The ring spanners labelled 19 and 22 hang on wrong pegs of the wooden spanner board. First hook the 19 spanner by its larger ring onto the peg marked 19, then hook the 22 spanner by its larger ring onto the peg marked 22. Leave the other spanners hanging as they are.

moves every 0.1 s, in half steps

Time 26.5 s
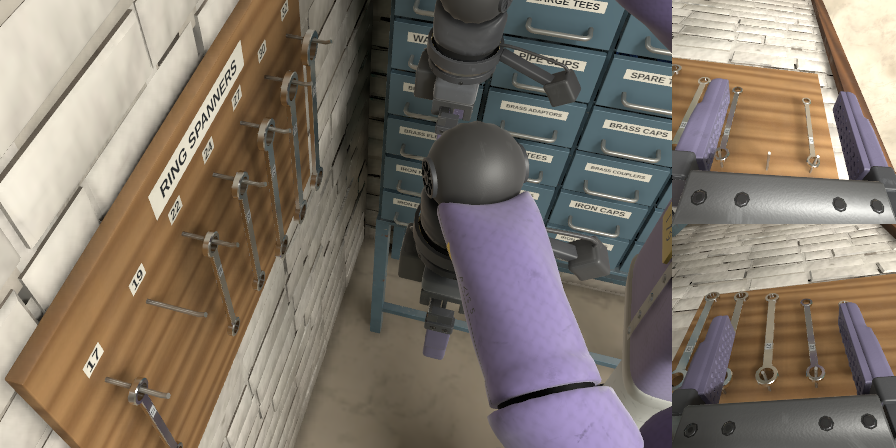C553 R528635379500600500472500404068e567596419 L522633325500600500472500404068e539599273

R504500501 L504498501
R504504501e492520499 L504504501e492516505
R504518501e485550501 L504518501e484546509
R504534501e480574501 L504534501e479570509
R504546501e483580500 L504546501e481576510
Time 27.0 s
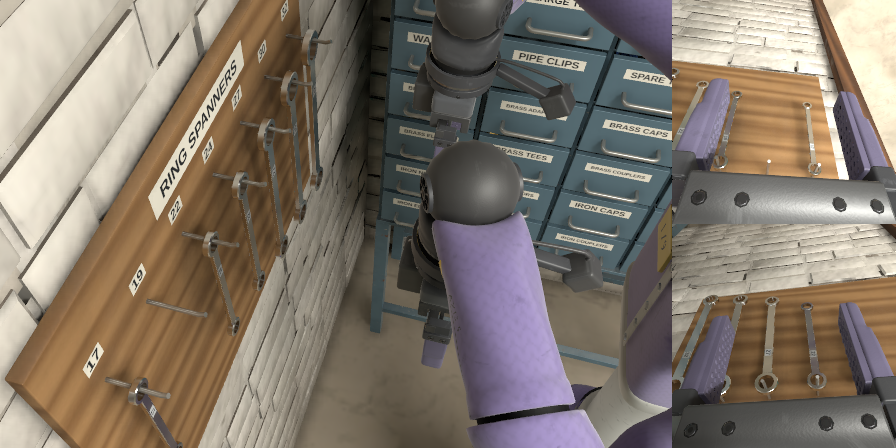C553 R528640379500600500472500404068e565605420 L522639325500600500472500404068e536608274

R504550500e485578499 L504550501e483576511
R506546500e486572497 L504544500e485572511
R506534500e488562493 L506534500e487562512
R504518500e488546491 L506518500e491540514
Re492524493
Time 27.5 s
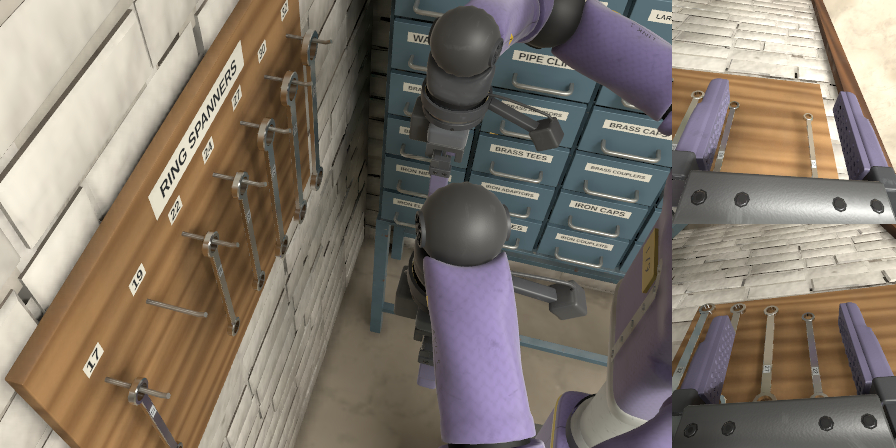C553 R528650379500600500472500404068e562623419 L522648325500600500472500404068e534625276

hold
hold
hold
L501502503499500502478
L491510512503500510500e499498504
L479518522504500517500e499496502
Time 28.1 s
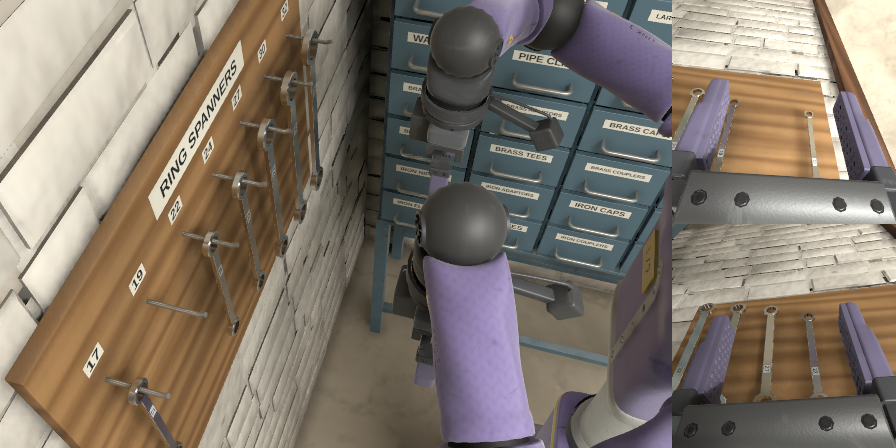C553 R528650379500600500472500404068e561624419 L521648325499600500472500404068e533625276

L465526530507500526500e499496502
L456534537509500533500e498498506
L454538538510500536500
R506498502 L453536540512500536500
L453536540512500536500
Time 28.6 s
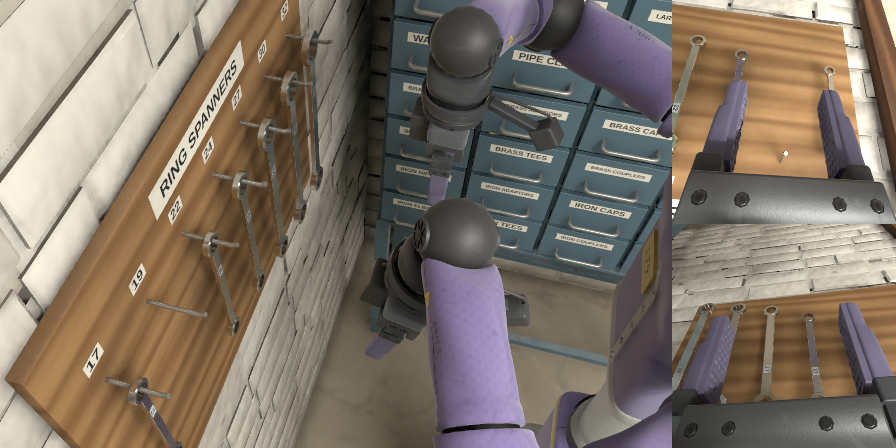C553 R528650379500600500472500404068e561624419 L508658335469595509472500404046e533627278

L453536540511502538500
L453534540511502538500
L453534540512500536500
L453534540512500536500
L454534538509500538500
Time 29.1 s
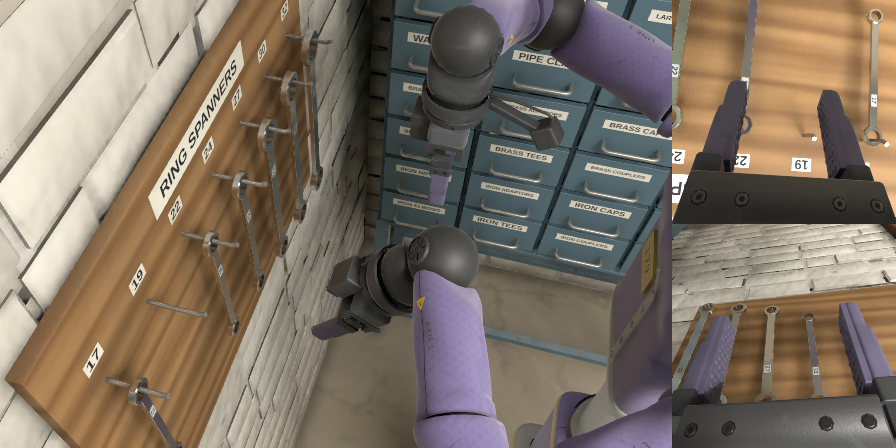C553 R528650379500600500472500404068e561624419 L493669346439577518472500404046e530635282

L456534539509500538500
L456534539512500536500
L456534539512500536500
L456532539510500536500
L461530537510502536500
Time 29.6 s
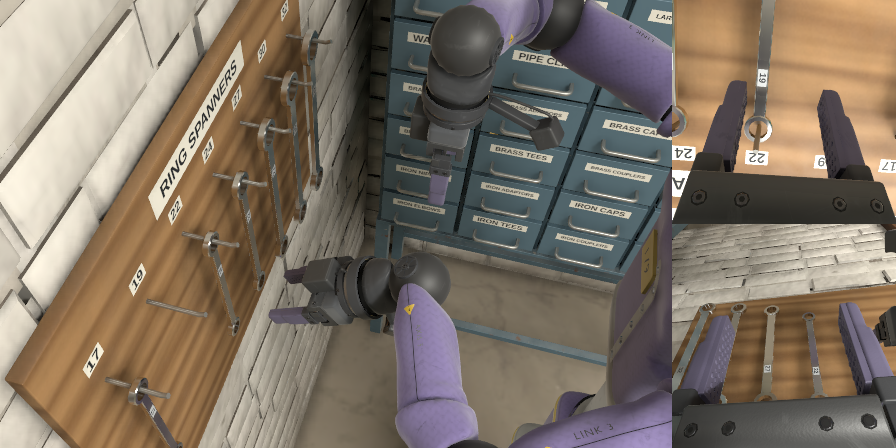C553 R528650379500600500472500404068e561624419 L481678356418553523473500404046e528646291

L465526532509502533500
L474520524508500524500
L486514516504500517500
L495506507503500510500
hold
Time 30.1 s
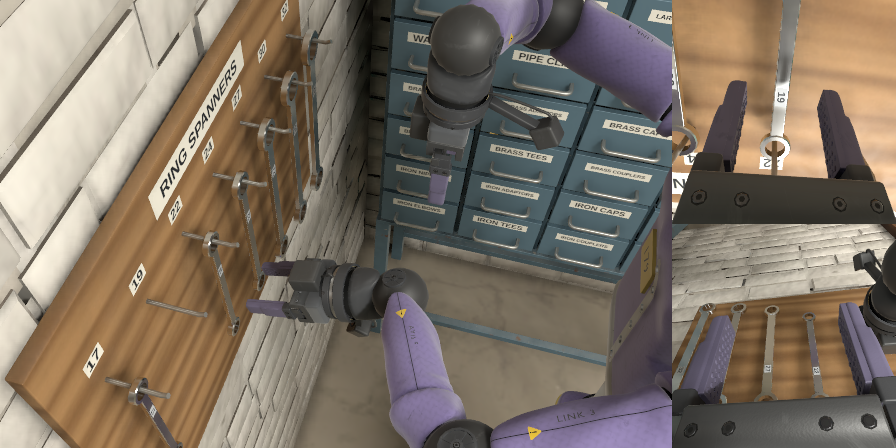C553 R528650379500600500472500404068e562624419 L473684363409531526472500404046e529654298

L503500499
hold
hold
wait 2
L505496498
hold
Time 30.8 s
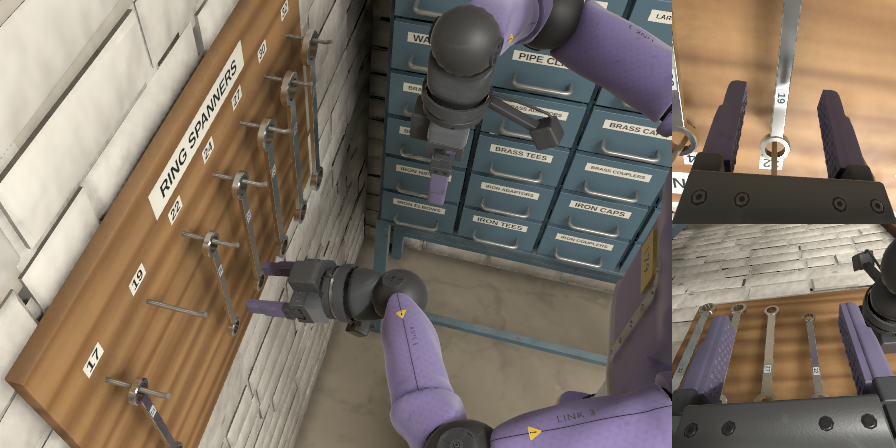C553 R528650379500600500472500404068e561624419 L473684363409531526472500404046e529654298

L505496498
hold
hold
hold
L488500504
L471500508
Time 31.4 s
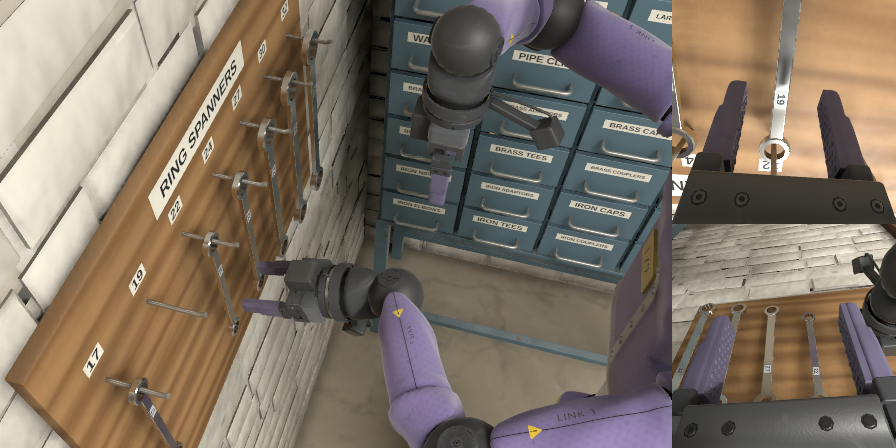C553 R529650379500600500472500404068e561624419 L470684364409531526472500404046e529654298

L460498509
L458498510e496492533
L464498510e496490535
L471498508
L481498506
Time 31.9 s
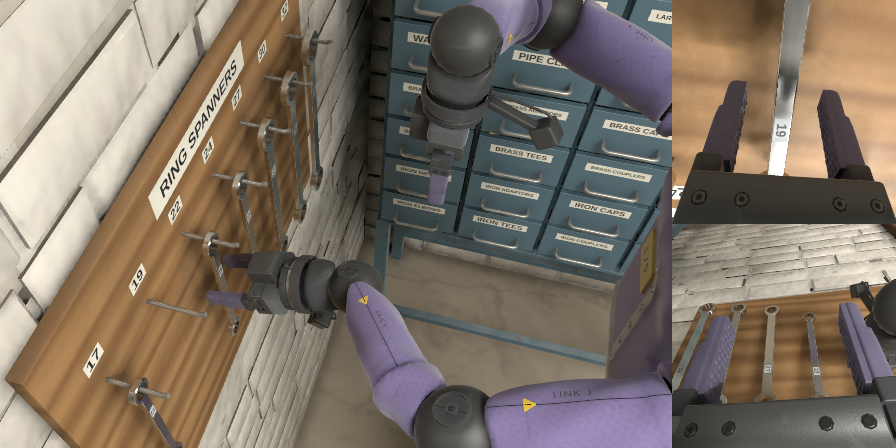C553 R528650379500600500472500404068e562624419 L460684367409531526472500404046e528653305

L489496502500500500460
L496496500500500500460
L500498500500500500460
L501498498500500500470
hold
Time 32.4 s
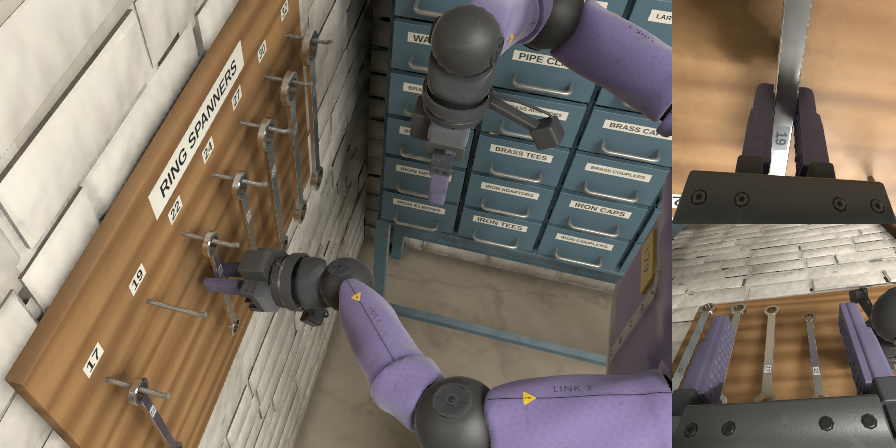C553 R529650379500600500472500404068e562624419 L457684367409531526472500404013e528653307

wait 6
L507496498
hold
hold
hold
L508492496
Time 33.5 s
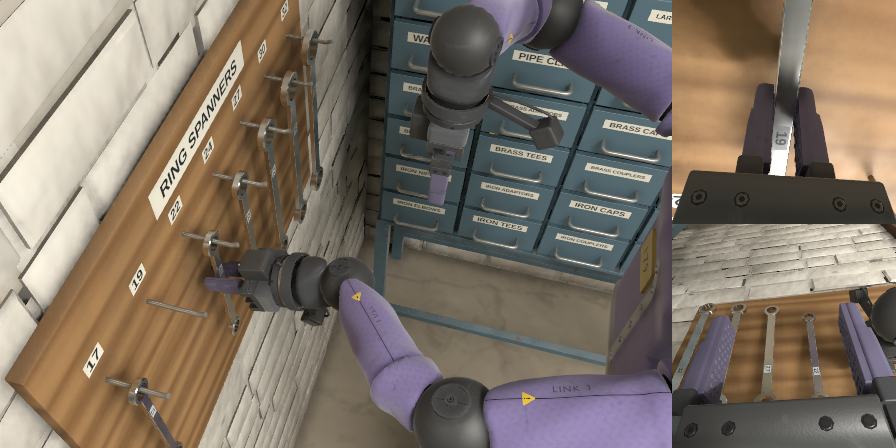C553 R528650379500600500472500404068e562624419 L458684367409531526472500404013e528653307

L510486495502502501500
L519486494
L527490491
L534494489
L539496487
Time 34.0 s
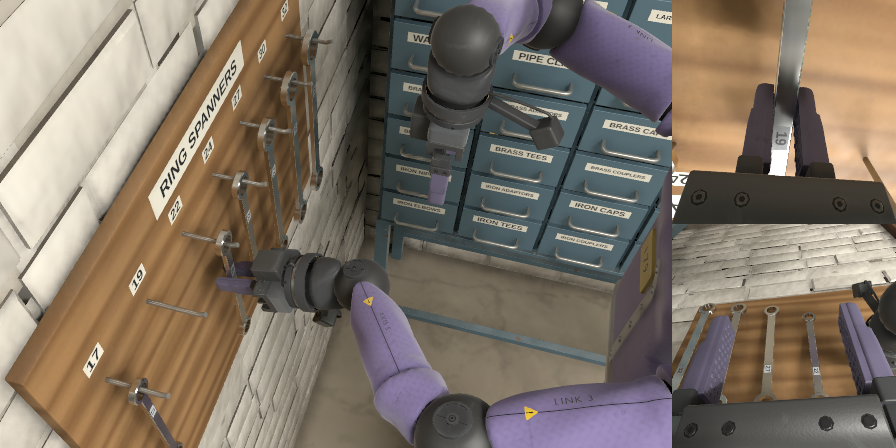C553 R528650379500600500472500404068e562624419 L463681366409531527472500404013e528652302

L540498489
L535498487
L522498474e501494479
L509500459
L498500444
